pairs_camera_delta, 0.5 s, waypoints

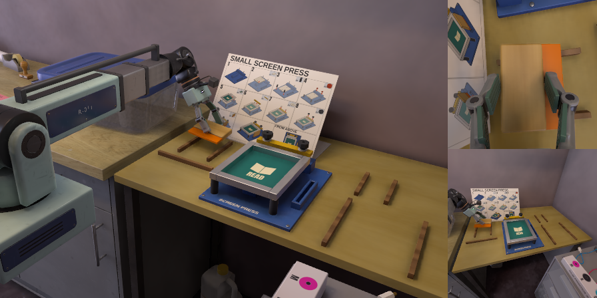R -36 -79 1407, 46 88 15, -58 42 -70, 57. Base. Camera 644, 4 -89 -45

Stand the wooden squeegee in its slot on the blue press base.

position x=+45 y=-32 z=-74 rotation rx=+26.0 ry=+41.4 rz=+26.1 grip=-10 | base forward=+0 left=+0 turn_left=+0.0
